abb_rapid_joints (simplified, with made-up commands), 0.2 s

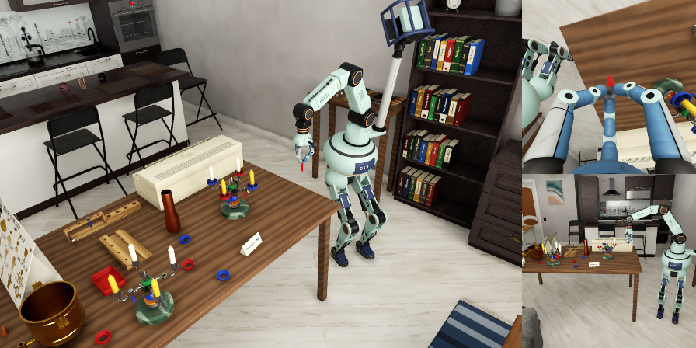R joints 71 27 83 9 67 38, 180 -512 294, 0 -1 -100, -38 -93 1, 13, tips 0 -12 145, 14 8 146, -12 8 146. Torso joints 236. Base. Camera 1631 -1340 1230, -79 33 -52, 41 91 -6
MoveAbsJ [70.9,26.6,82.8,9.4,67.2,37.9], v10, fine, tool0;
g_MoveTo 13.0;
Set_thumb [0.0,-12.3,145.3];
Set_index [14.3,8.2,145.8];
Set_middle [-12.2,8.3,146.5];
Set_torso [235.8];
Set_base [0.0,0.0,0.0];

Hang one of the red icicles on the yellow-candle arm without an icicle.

MoveAbsJ [71.0,26.4,83.0,9.4,67.2,37.8], v50, fine, tool0;
g_MoveTo 0.0;
Set_thumb [0.0,-1.9,139.9];
Set_index [-2.6,0.9,136.8];
Set_middle [4.7,1.3,136.7];
Set_base [16.6,-1.6,-1.0];
